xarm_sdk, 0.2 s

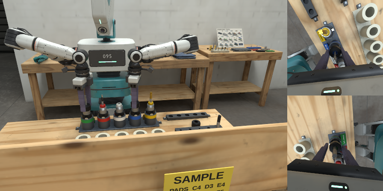R 335 -118 131, 0 0 -100, -95 31 0, 60. L 331 136 130, 0 0 -100, 97 -26 0, 49. Base. Camera 1347 31 611, -91 14 -39, 14 99 1
right.set_servo_cartesian([335.2, -117.5, 130.9, -179.8, 0.1, -108.0])
right.set_gripper_position(395)
left.set_servo_cartesian([331.5, 136.3, 130.5, -179.9, 0.1, 75.1])
left.set_gripper_position(325)
base.move(0.0, 0.0, 0.0)

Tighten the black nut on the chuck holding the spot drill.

right.set_servo_cartesian([335.3, -117.5, 130.9, -179.8, 0.1, -107.9])
right.set_gripper_position(130)
left.set_servo_cartesian([332.6, 136.2, 130.6, -179.9, 0.1, 48.6])
left.set_gripper_position(259)
